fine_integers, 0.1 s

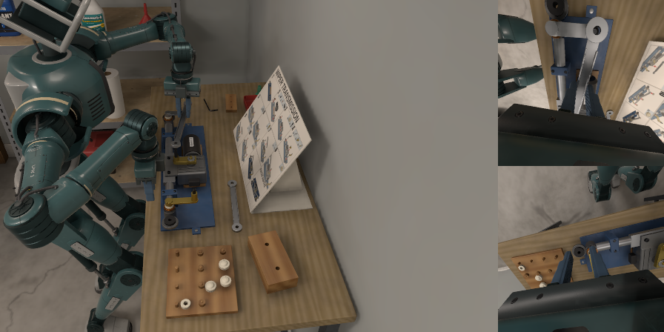R 281 -320 153, 0 0 -100, 0 100 0, 32. L 375 54 142, -2 -8 -100, 99 -15 0, 17. Base. Camera 395 -1144 928, 13 75 -65, 99 -14 4
28108,-32027,15299,-42,-31379,49,3188,37464,5444,14244,23469,20091,-999,1744,0,0,0

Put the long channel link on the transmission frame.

28104,-32027,15302,-42,-31381,48,3188,37462,5441,14120,23456,20089,-1025,29,8,-10,0
